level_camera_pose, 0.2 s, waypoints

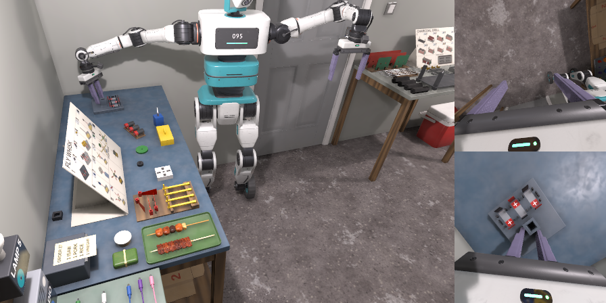R -679 836 1533, 17 98 -4, -36 2 -93, 30. L 566 545 1317, 0 100 0, -98 0 -18, 128. Base. Camera 871, 3 60 80, 100 -5 0
R330709633517598496464502407030 L642636579500600500402500482128 B500500500

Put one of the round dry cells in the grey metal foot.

R343709617519598493464500407028 L642637579500600500402500482128
